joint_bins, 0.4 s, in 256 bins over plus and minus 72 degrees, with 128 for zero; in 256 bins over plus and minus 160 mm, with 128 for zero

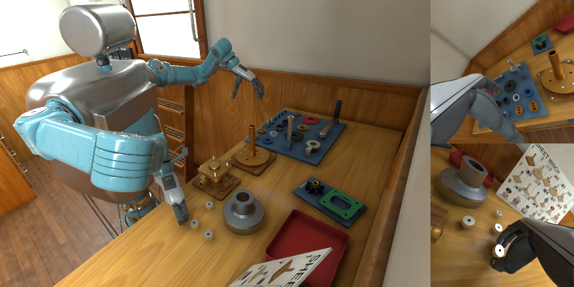R joints 104 19 -124 138 -117 101 -7, 336 -162 861, 0 0 -100, 64 -77 0, 33, tips 15 22 124, 24 70 125, 7 71 125. L joints 36 67 -2 130 65 -95 37, 441 356 1041, 0 0 -100, -100 0 0, 96, tips 15 12 123, 21 -106 124, 4 -106 125. Torso joints 277. Base. Camera 630 -548 1397, -31 78 -54, 95 31 -9

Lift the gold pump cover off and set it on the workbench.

137 127 136 131 141 129 126 89 128 128 128 128 128 128 128 128 128 128 128 128 128 128 128 128 255 128 128 128 128 128 128 128 128 128 128 128 128 128
